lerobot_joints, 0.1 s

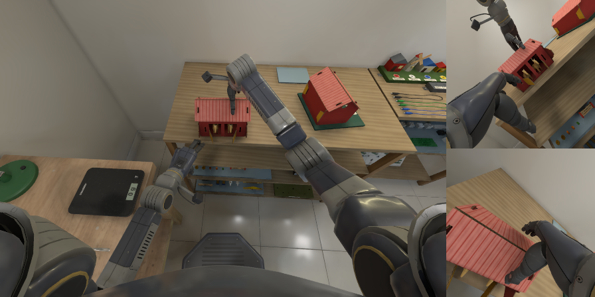R joints 0 56 -39 61 13 -79 35, 652 -38 992, -4 -1 -100, 100 -1 -4, 96, tips 15 -15 121, 21 109 122, 4 109 124, -12 110 120, -28 107 100. L joints -24 -24 9 111 11 -18 -11, 434 105 904, 52 -13 -84, -79 31 -53, 96, tips 15 12 123, 24 -106 124, 7 -106 126, -10 -40 66, -21 -39 60. Torso joints 662. Base. Head 0 58. Camera 102 0 1509, 53 0 -85, 0 -100 0
{"right_j1.pos": -0.1, "right_j2.pos": 56.1, "right_j3.pos": -39.1, "right_j4.pos": 60.8, "right_j5.pos": 13.0, "right_j6.pos": -78.6, "right_j7.pos": 34.9, "right_grip.pos": 100, "right_thumb_x.pos": 15.2, "right_thumb_y.pos": -15.0, "right_thumb_z.pos": 121.2, "right_index_x.pos": 20.7, "right_index_y.pos": 108.9, "right_index_z.pos": 122.0, "right_middle_x.pos": 4.2, "right_middle_y.pos": 108.7, "right_middle_z.pos": 124.1, "right_ring_x.pos": -12.4, "right_ring_y.pos": 110.1, "right_ring_z.pos": 120.1, "right_little_x.pos": -28.2, "right_little_y.pos": 107.2, "right_little_z.pos": 100.4, "left_j1.pos": -24.4, "left_j2.pos": -24.0, "left_j3.pos": 9.1, "left_j4.pos": 110.6, "left_j5.pos": 10.8, "left_j6.pos": -17.5, "left_j7.pos": -11.2, "left_grip.pos": 100, "left_thumb_x.pos": 15.3, "left_thumb_y.pos": 11.9, "left_thumb_z.pos": 123.0, "left_index_x.pos": 24.1, "left_index_y.pos": -106.2, "left_index_z.pos": 123.8, "left_middle_x.pos": 6.6, "left_middle_y.pos": -106.0, "left_middle_z.pos": 125.6, "left_ring_x.pos": -9.8, "left_ring_y.pos": -40.1, "left_ring_z.pos": 65.6, "left_little_x.pos": -21.2, "left_little_y.pos": -38.7, "left_little_z.pos": 59.5, "t1.pos": 662.2, "forward.pos": 0.0, "left.pos": 0.0, "turn_left.pos": 0.0, "pan.pos": 0.0, "tilt.pos": 58.0}

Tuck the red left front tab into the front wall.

{"right_j1.pos": -0.1, "right_j2.pos": 56.1, "right_j3.pos": -39.2, "right_j4.pos": 60.7, "right_j5.pos": 12.9, "right_j6.pos": -78.5, "right_j7.pos": 34.9, "right_grip.pos": 100, "right_thumb_x.pos": 15.2, "right_thumb_y.pos": -14.8, "right_thumb_z.pos": 121.9, "right_index_x.pos": 20.6, "right_index_y.pos": 108.9, "right_index_z.pos": 121.9, "right_middle_x.pos": 4.2, "right_middle_y.pos": 108.9, "right_middle_z.pos": 124.1, "right_ring_x.pos": -12.4, "right_ring_y.pos": 110.1, "right_ring_z.pos": 120.2, "right_little_x.pos": -28.2, "right_little_y.pos": 107.2, "right_little_z.pos": 100.5, "left_j1.pos": -18.0, "left_j2.pos": -23.6, "left_j3.pos": 5.1, "left_j4.pos": 110.4, "left_j5.pos": 17.0, "left_j6.pos": -18.1, "left_j7.pos": -19.6, "left_grip.pos": 100, "left_thumb_x.pos": 15.2, "left_thumb_y.pos": 12.0, "left_thumb_z.pos": 122.9, "left_index_x.pos": 24.7, "left_index_y.pos": -106.6, "left_index_z.pos": 123.5, "left_middle_x.pos": 6.1, "left_middle_y.pos": -105.7, "left_middle_z.pos": 125.6, "left_ring_x.pos": -9.9, "left_ring_y.pos": -40.3, "left_ring_z.pos": 65.7, "left_little_x.pos": -20.9, "left_little_y.pos": -38.6, "left_little_z.pos": 59.5, "t1.pos": 662.6, "forward.pos": 0.0, "left.pos": 0.0, "turn_left.pos": 0.0, "pan.pos": 0.1, "tilt.pos": 57.9}
